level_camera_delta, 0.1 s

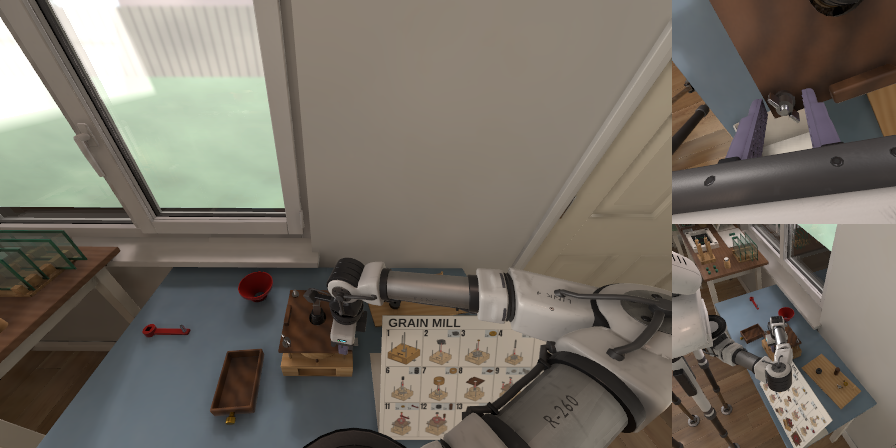R 22 569 289, 0 100 0, 18 0 98, 36. Base. Camera 724, 0 60 80, 100 0 0

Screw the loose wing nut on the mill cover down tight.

R500500500500500500464 B500500500
